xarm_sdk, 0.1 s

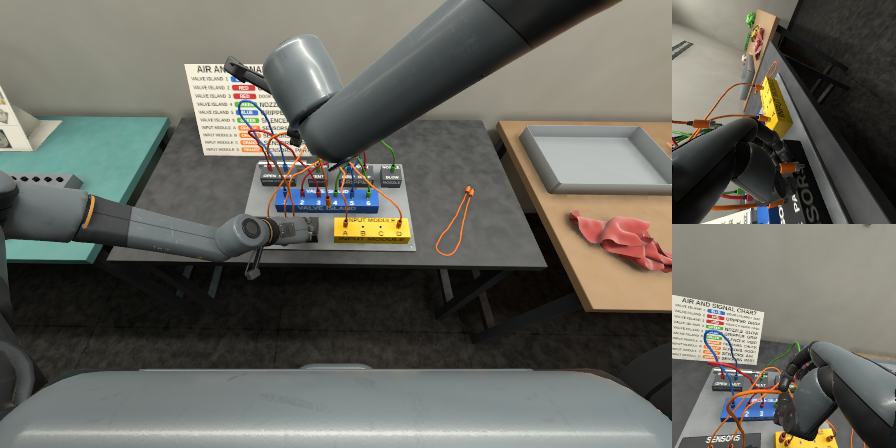R 536 65 380, 15 31 -94, 91 -42 1, 0, tips 17 35 108, 24 50 109, 6 45 64, -14 42 56. L 495 114 73, 50 13 -86, -20 98 3, 21, tips 17 -28 124, 25 -65 125, 6 -66 124, -14 -66 121. Base. Head 0 57. Camera 120 0 715, 54 0 -84, 0 -100 0
right.set_servo_cartesian([536.4, 65.2, 380.2, 179.7, -20.3, 65.1])
right.set_gripper_position(0)
right.move_thumb(17.4, 35.1, 108.1)
right.move_index(24.2, 50.3, 109.3)
right.move_middle(5.6, 44.8, 63.6)
right.move_ring(-13.5, 42.5, 56.3)
left.set_servo_cartesian([494.8, 114.1, 72.8, 177.8, 30.8, -169.4])
left.set_gripper_position(189)
left.move_thumb(16.9, -27.9, 123.7)
left.move_index(25.2, -65.4, 124.8)
left.move_middle(5.6, -66.0, 124.5)
left.move_ring(-14.3, -66.2, 120.9)
base.move(0.0, 0.0, 0.0)
head.move(0.0, 57.3)

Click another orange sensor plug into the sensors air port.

right.set_servo_cartesian([536.4, 65.2, 380.3, 179.7, -20.3, 65.1])
right.set_gripper_position(1)
right.move_thumb(18.4, 42.8, 104.7)
right.move_index(24.2, 43.9, 105.3)
right.move_ring(-13.4, 42.5, 56.2)
left.set_servo_cartesian([494.4, 113.5, 73.2, 177.8, 30.8, -169.5])
left.set_gripper_position(192)
left.move_thumb(17.1, -27.9, 124.0)
left.move_index(25.1, -66.0, 124.9)
left.move_middle(5.6, -66.6, 124.4)
left.move_ring(-14.5, -65.8, 120.9)
